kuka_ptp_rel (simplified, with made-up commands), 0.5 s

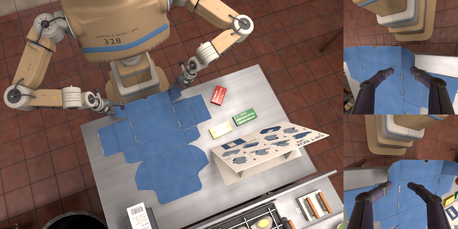R joints 73 44 -78 122 -73 -5 73, 314 -150 902, 0 41 -91, -1 91 41, 34, tips 0 -27 147, 0 23 146. L joints 72 45 -77 123 -73 -5 74, 310 157 901, 0 -41 -91, -1 91 -41, 36, tips 0 29 147, 0 -23 147. Torso joints 517. Base. Camera 790 -60 2081, -29 12 -95, 35 94 1

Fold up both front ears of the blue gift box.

R: PTP_REL {A1 -2.52, A2 7.22, A3 -5.86, A4 -3.23, A5 7.44, A6 -0.11, A7 -11.54}
R: GRIP(28.6)
R: SET_thumb({thumb_x 0.0, thumb_y -3.7, thumb_z 0.8})
L: PTP_REL {A1 -3.19, A2 7.31, A3 -5.07, A4 -3.28, A5 7.07, A6 -0.35, A7 -11.85}
L: GRIP(28.1)
L: SET_thumb({thumb_x 0.0, thumb_y 3.6, thumb_z 0.4})
SET_base({forward -0.3, left 0.1, turn_left 0.00})
